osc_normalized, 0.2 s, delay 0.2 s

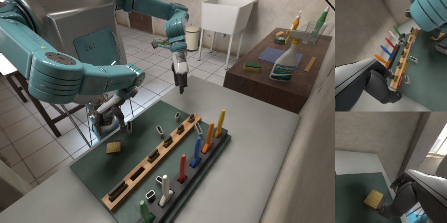R 315 -210 75, 25 -37 -90, -82 -58 1, 40, tips 15 9 124, 15 85 126, 7 43 74. L 474 49 157, 0 0 -100, -67 74 0, 26, tips 15 -18 124, 15 -75 125, 6 -44 74. Base. Camera 714 -502 562, -35 66 -67, 89 45 -3

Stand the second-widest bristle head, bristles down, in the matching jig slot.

[0.038, -0.049, -0.081, -0.002, -0.013, 0.000, 0.16, 0.000, 0.000, 0.000, 0.000, 0.000, 0.000, 0.000, 0.000, 0.000, 0.000, 0.000, 0.000, 0.000, 0.000, 0.000, 0.46, 0.000, 0.000, 0.000, 0.000, 0.000, 0.000, 0.000, 0.000, 0.000, 0.000, 0.000, 0.000]
